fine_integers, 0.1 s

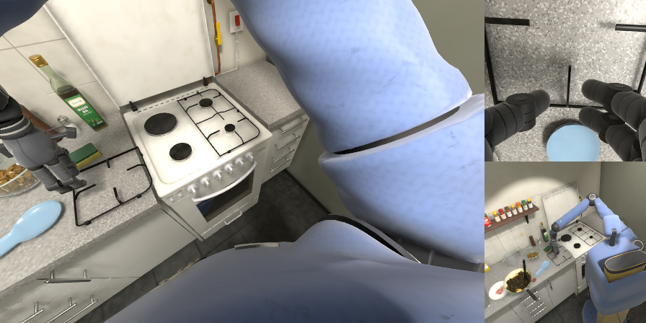R 492 404 92, -5 13 -99, -95 -32 0, 30, tips 0 -27 177, 15 26 178, -15 25 178. Base. Camera 125 -19 514, 56 -15 -82, -27 -96 0
49166,40365,9188,-24896,17803,1723,2978,0,-2685,17667,1517,2552,17804,-1517,2533,17836,0,0,0

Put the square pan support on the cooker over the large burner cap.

48741,40311,6681,-24901,17807,1719,2959,0,-2682,17673,1517,2540,17810,-1517,2525,17784,6,-1,-2
